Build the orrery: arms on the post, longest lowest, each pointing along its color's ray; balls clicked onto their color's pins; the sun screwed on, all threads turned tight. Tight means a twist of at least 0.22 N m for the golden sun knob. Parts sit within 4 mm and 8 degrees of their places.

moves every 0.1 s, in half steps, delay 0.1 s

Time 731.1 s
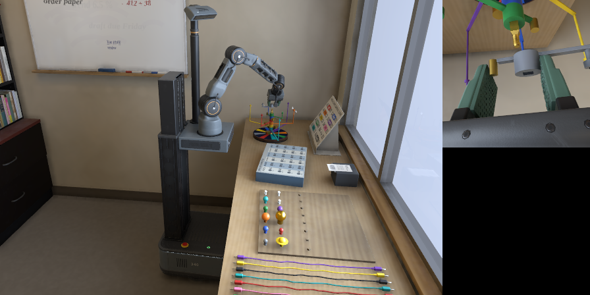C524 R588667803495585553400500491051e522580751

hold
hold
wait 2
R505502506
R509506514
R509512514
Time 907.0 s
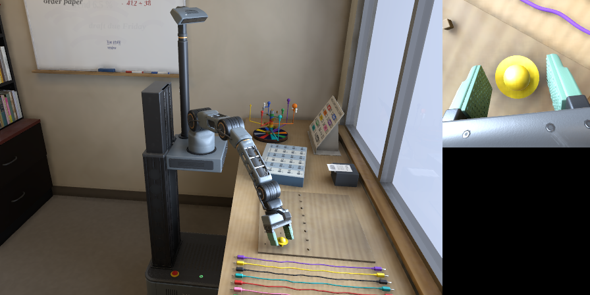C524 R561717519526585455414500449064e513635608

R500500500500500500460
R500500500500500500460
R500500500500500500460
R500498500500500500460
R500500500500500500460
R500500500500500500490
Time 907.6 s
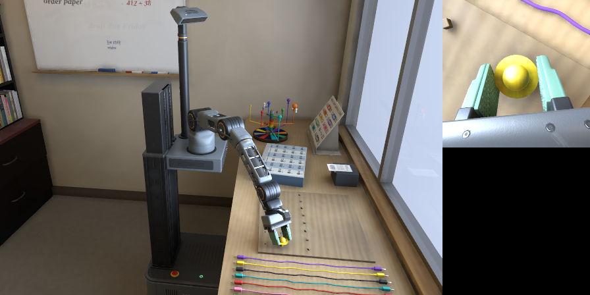C524 R561717519526585455414500449044e513635608

R500500500500500500490
R500498500500500500490
hold
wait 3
R500484503
R501468507
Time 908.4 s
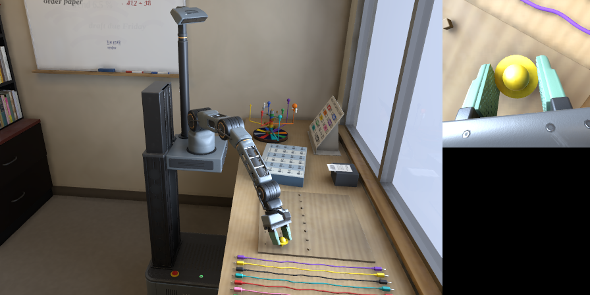C524 R561717518526585455414500449044e512635608

R498454528
R494450555
R493450582500496503500
R492456601502492506500
R490464616502488509500
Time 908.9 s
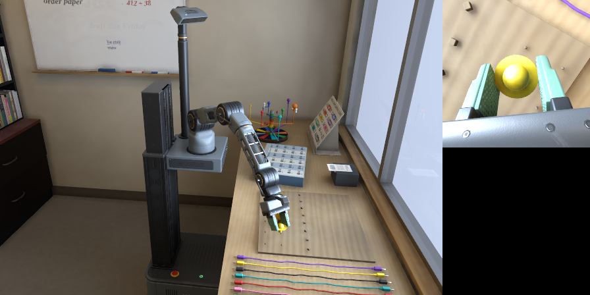C524 R560706529526585455414499449044e512616614

R489466627503484510500
R488470631504480515500
R486474635504474517500
R487478634504468520500
R487480637505464522500
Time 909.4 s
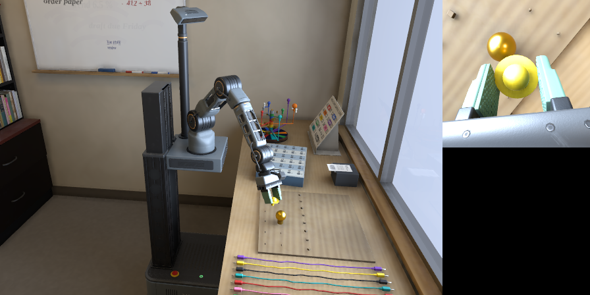C524 R556697562524589460424491435044e509593631

R489482638507460523500
R487482637508458522500
R487484637508456522500
R487484637508456519500
R489484638508454519500
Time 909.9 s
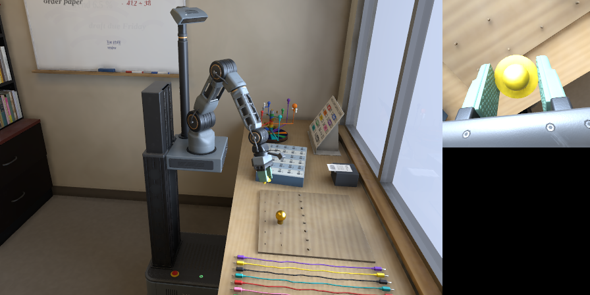C524 R553692598518594472455483412044e504580650

R490484637510454518500
R492484636511454517500
R493482637513454515500
R494482639512452514500
R494484636513452512500
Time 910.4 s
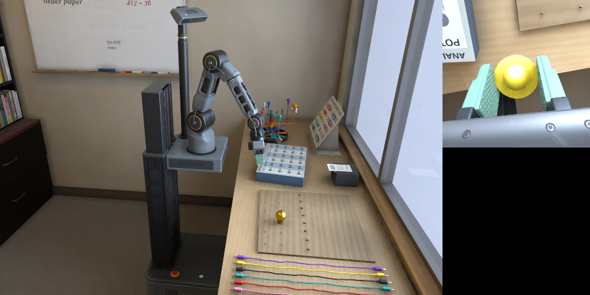C524 R549687635512598486497487401044e495573667

R496484637515452511500
R496482637513454510500
R497480639515452508500
R500480639516452507500
R500482639516452507500
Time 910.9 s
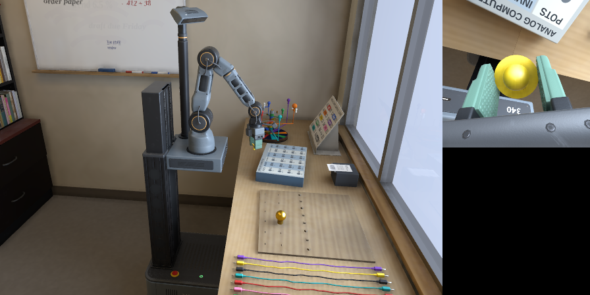C524 R548682671505600500540498408044e486571675

R501480638517452504500
R503480639518452503500
R503480639520452502500
R504480641518452500500
R505478640520454499500
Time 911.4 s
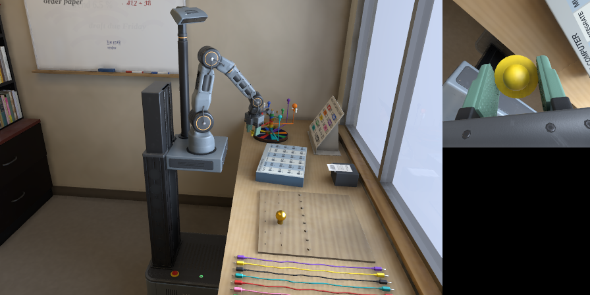C524 R547677707498599515575511434044e488571680

R505480640520454499500
R507480641520454496500
R508480640522454495500
R510478638523456493500
R510478641522456492500
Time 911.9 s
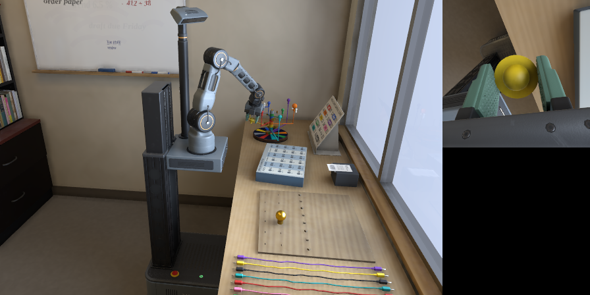C524 R548672743492595528595517473044e496574690

R510480641522456492500
R510480641523458491500
R510480641522462489500
R510482638519468489500
R510484641516470491500
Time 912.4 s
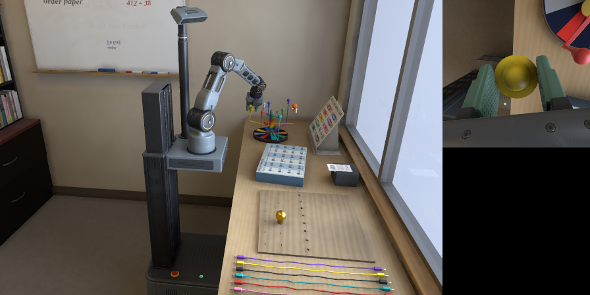C524 R550667780485590541599510513044e505582705

R510486638515476493500
R509490634513482494500
R508494624509488495500
R508498611506492498500
R508506596504496499500
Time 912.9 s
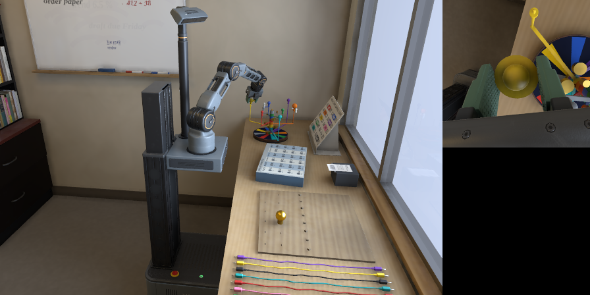C524 R552664814482586548594502533044e513599725

R506512576
R503520547
R502524521502500499500
R502518506
hold
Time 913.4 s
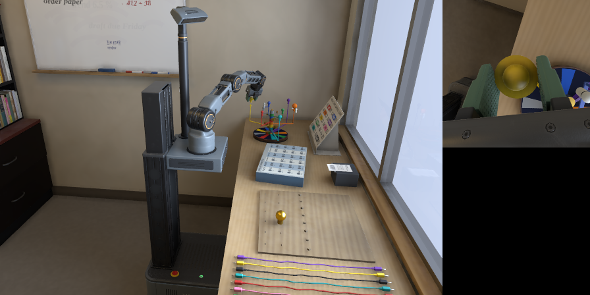C524 R554668831482585549594500535044e516616736

hold
R500500500
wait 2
R497502500
R494506500
R494508500
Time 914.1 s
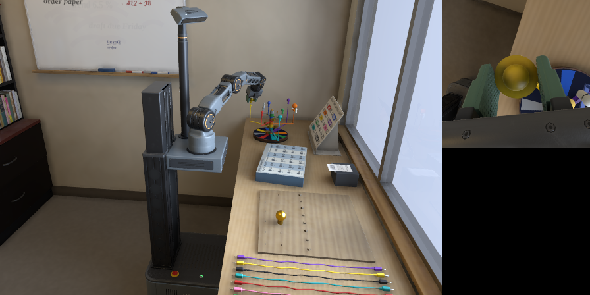C524 R554669831482585549594500535044e516617736

R497510500
R500510500
R500512500
R497516503497500497500
R492520506494500492500
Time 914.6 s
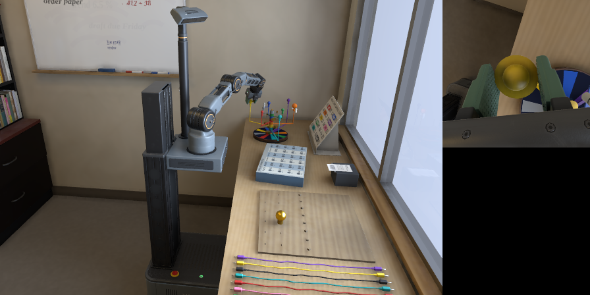C524 R553672831482585549594500535044e516617736

R491522508492500491500
R491524508492500491500
R491530508494500492500
R492534509495500494500
R495530507
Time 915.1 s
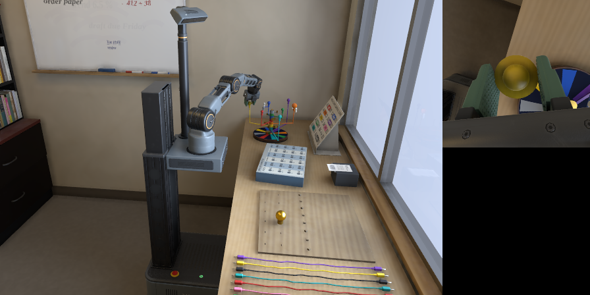C524 R551676833489589544594495535044e514619739

R497524503
R502508499500500506500
R505492493503500510500
R512480490508500512500
R512472487510500512500
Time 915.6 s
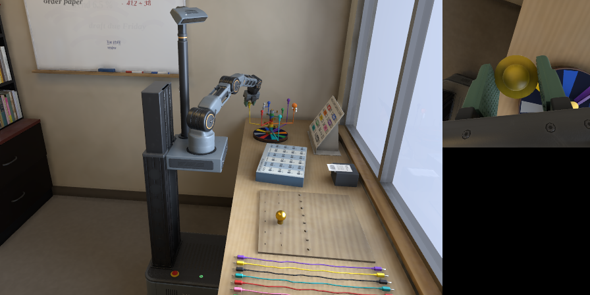C524 R551676833487589545594496535044e514619738

R508478491508500509500
R503488497
R500496500
hold
hold
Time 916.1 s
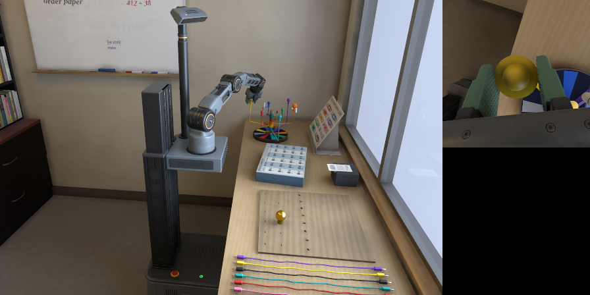C524 R553672831482585549594500535044e516617736

R500492500
R500488500
R500486500
R500488500
hold
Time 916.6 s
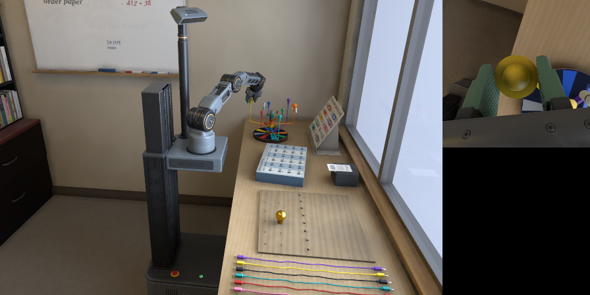C524 R553669831482585549594500534044e516616736

hold
hold
R500506500
R499510498
R497512500
R500508500
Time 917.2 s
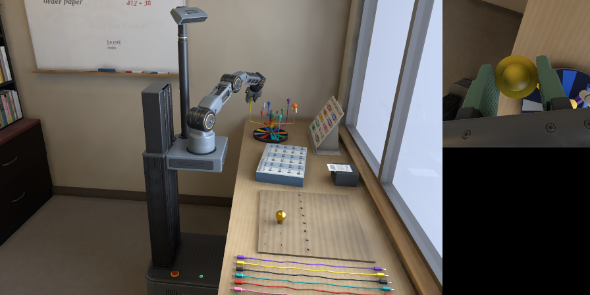C524 R553670831482585549594500535044e516616736

R500510500
R500510500
R497514503497500497500
R494516505494500492500
R492520506494500492500
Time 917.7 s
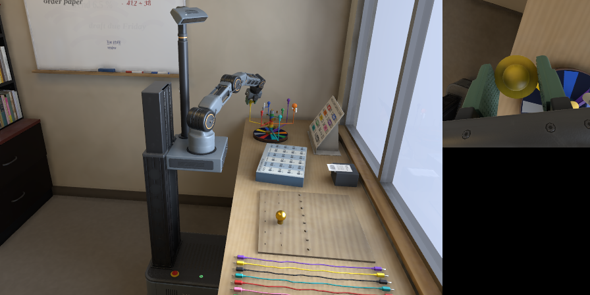C524 R553673831483586549594500534044e516617736

R492520506494500492500
R492524506494500492500
R494530508495500494500
R492534509493500495500
R491538508
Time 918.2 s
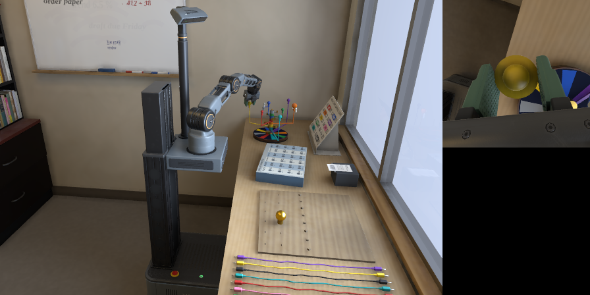C524 R551676833489589545594494534044e514619739

R494536505494498500500
R498528501
R502512499500498506500
R505494493505500509500
R509478489509500514500
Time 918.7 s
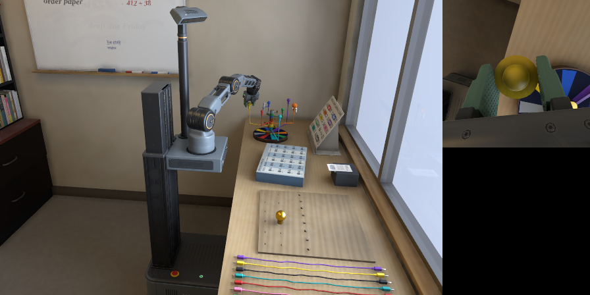C524 R551677833490589544594494535044e514620739

R512468487509500516500
R509476489505500512500
R502486496
hold
hold
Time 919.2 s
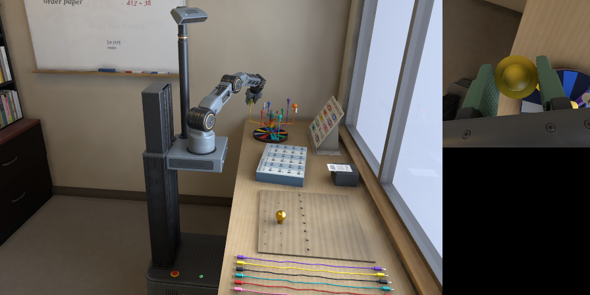C524 R553673831482585549594500535044e516617736

hold
R497496500500500500511
hold
hold
R498496501
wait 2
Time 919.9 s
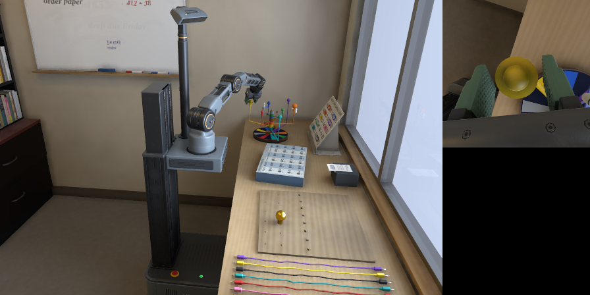C524 R553672831482585549594500535055e516617736

R502490499
R500474500
R500462497
R499460493
R499466474500500500507
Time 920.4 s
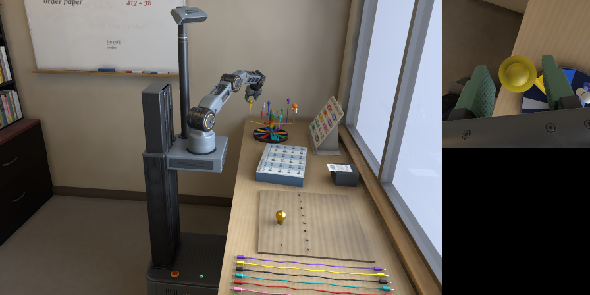C524 R553666831482585549594500535055e516616736

R497474447
R495486420498502501500
R494494400498504501500
R494504387497506503500
R493508377494510505500
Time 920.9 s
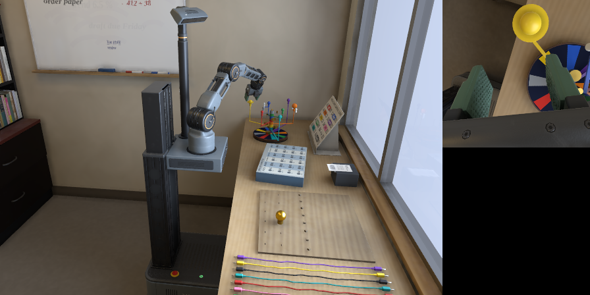C524 R552662812482585549594501533062e512598724

R493512367492512506500
R493514365490516506500
R493516365488520508500
R493518367485522510500
R494520366485524510500
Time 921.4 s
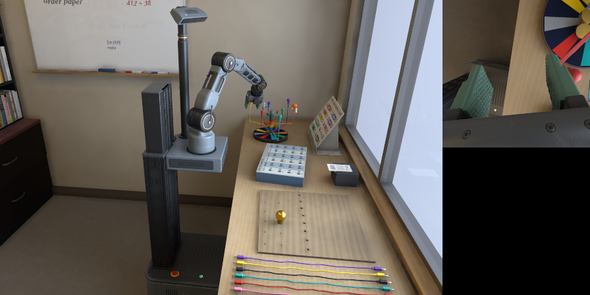C524 R550665777484588545598508518062e505581704

R494520366485524510500
R494520369485524507500
R495522368485526507500
R497522364485528507500
R499520362485528507500
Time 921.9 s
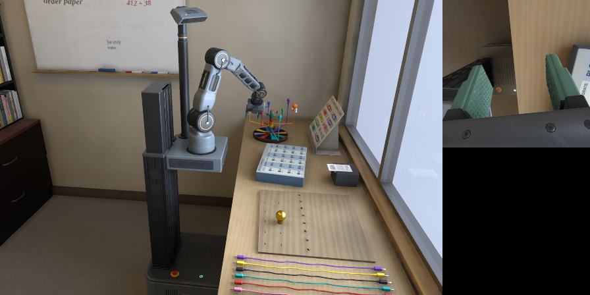C524 R549670742487592537598517494062e497574689

R501520365485526507500
R502520362485528507500
R504520363485528507500
R504520363485528504500
R506522361485528504500
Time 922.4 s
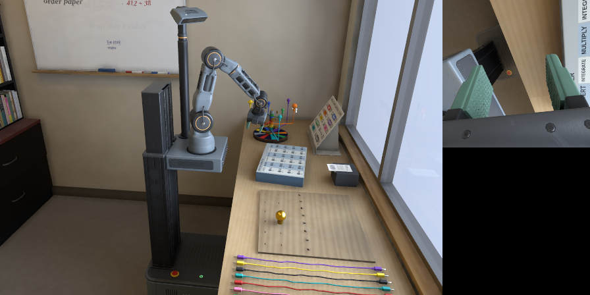C524 R549675705490595529592520467062e491572680

R507520366485528504500
R510520363485528504500
R511520362485528504500
R513520361487528503500
R513520361487528503500
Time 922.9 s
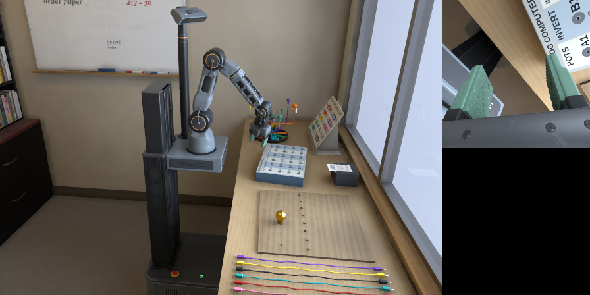C524 R551681669493598521580518442062e494572673

R514520362487528503500
R517518362486530502500
R518518364487530500500
R517518365487528500500
R518520370489526499500
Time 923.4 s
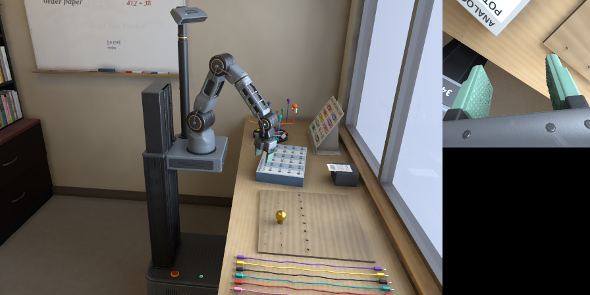C524 R554686633496599513561513422062e503577661

R519520368489528499500
R520520365489528499500
R520520363489526499500
R520522363490524498500
R520526363492522499500
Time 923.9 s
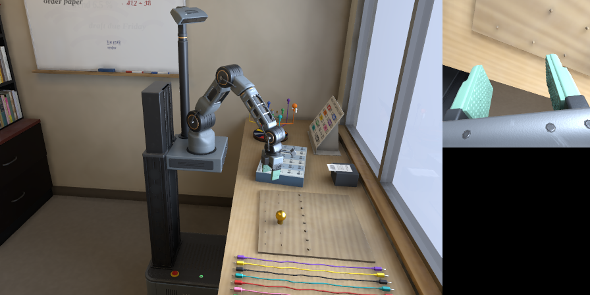C524 R559691599498600505541505409062e511586644

R520528363492518499500
R519532361493514498500
R516534374496508498500
R515538391497506500500
R512538419
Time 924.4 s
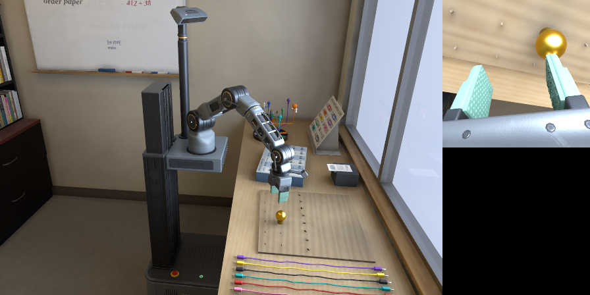C524 R563699565500600501529501404062e517605625

R508536451
R505528478
R502516493
hold
hold
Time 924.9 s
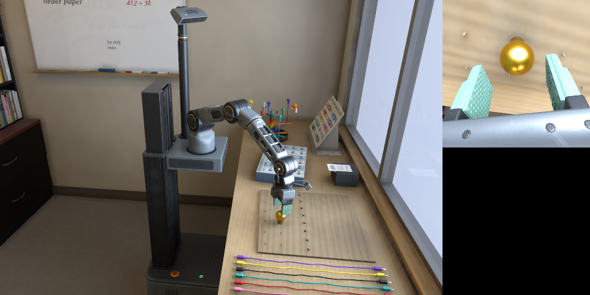C524 R565706556500600500528500404062e520619618

hold
R500512500
R500524500
R500536497
R500538497
R500536500
